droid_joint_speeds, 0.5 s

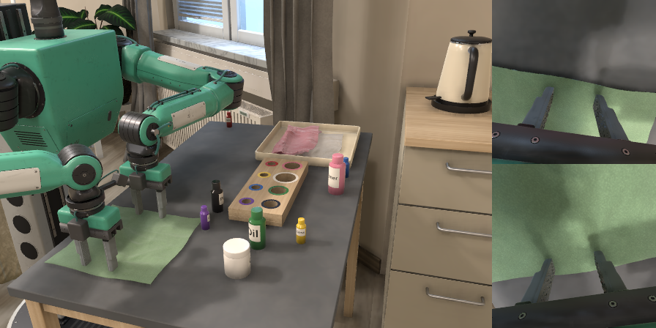R joints 74 84 -86 132 -99 82 -40, 390 -385 821, 0 0 -100, 100 -2 0, 53. L joints 80 -6 -91 98 80 -91 12, 393 -177 821, 0 0 -100, 100 -3 0, 54. Torso joints 538. Base. Camera 916 -997 1355, -29 87 -41, 95 30 -4

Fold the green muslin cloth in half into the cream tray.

[-0.03, -0.01, -0.01, -0.01, -0.03, -0.03, 0.00, 0.51, -0.02, 0.00, -0.02, -0.01, -0.02, 0.01, 0.00, 0.51, 0.000, 0.000, 0.000, 0.000]
